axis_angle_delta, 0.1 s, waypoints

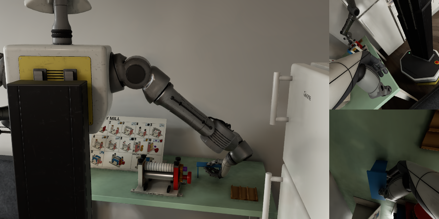R 515 -581 71, 68 73 -11, -7 -8 -99, 0, tips 17 43 133, 28 56 134, 8 58 136, -11 52 131. L 402 267 133, 0 0 -100, 34 94 0, 36, tips 14 -25 134, 26 -77 136, 6 -77 135, -11 -43 71. Base. Camera -1052 -299 707, 98 -3 -21, -3 -100 1

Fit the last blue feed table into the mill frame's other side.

right position: -0.1 0.0 0.0; thumb: 0.5 3.8 -2.2; index: -0.7 -2.0 -1.0; middle: -0.3 -1.5 -0.8; ring: 0.0 0.1 0.0
left position: 0.0 0.1 0.0; rotation: 0.20 -0.72 -0.67 1.0; gripper: 3.5; thumb: 0.0 0.0 0.0; ring: 0.0 -0.1 -0.1
